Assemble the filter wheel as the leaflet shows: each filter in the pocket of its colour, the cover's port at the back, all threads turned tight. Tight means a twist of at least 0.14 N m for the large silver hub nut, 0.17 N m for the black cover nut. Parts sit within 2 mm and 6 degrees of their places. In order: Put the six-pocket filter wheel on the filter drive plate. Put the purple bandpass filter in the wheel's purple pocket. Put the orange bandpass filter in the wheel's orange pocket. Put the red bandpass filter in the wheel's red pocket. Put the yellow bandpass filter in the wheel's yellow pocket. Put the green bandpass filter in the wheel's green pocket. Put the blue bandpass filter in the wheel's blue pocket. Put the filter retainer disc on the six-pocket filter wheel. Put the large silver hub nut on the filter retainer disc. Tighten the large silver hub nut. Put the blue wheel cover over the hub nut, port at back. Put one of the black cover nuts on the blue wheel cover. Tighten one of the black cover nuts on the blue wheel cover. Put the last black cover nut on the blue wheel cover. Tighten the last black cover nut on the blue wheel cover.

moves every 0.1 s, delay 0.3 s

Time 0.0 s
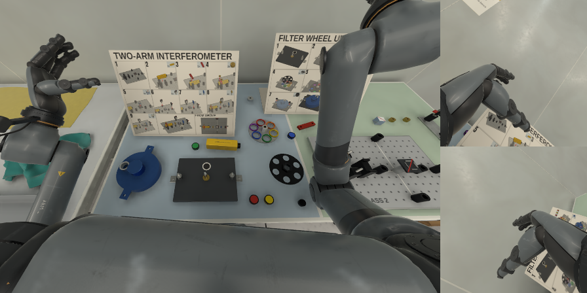C558 R569513364457491590590497543096t517487622i529606624m506607625r482607621e578603278 L416547339577485562562542434096t517513622i529394624m506393625r482393621e401598212 E504558

hold
R500498500 L500498500
R500494500e500494500 L500494500e500494500
R500488500e500488499 L500488500e501487500
R500482499e500482499 L500482499e501482500
R500478499e500479501 L500478499e499479500
R500473500e500476505 L500474500e497477501
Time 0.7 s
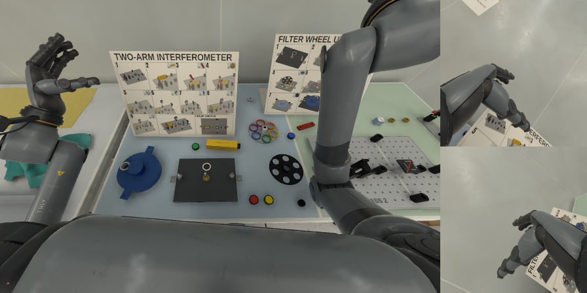C558 R569513364457491590590497543096t517487622i529606624m506607625r482607621e579603278 L416546339577485562562542434096t517513622i529394624m506393625r482393621e401598212 E504558

R500476500e500477503 L500476500e498478501
R500480500e500480500 L500479500e500480500
R501480500e500480499 L500480500e500480500
R501479500e500479500 L500480500e500480500
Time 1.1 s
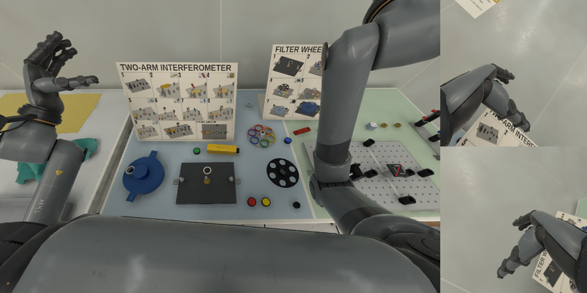C558 R569511364457491590590497543096t517487622i529606624m506607625r482607621e579602280 L416545339577485562562542434096t517513622i529394624m506393625r482393621e400597212 E504558

R500479500e500479500 L501479500e500480500
R500479500e500479500 L500479500e500480500
R500479500e500480500 L500479500e500479500
R500480500e500480499 L500480500e500480500
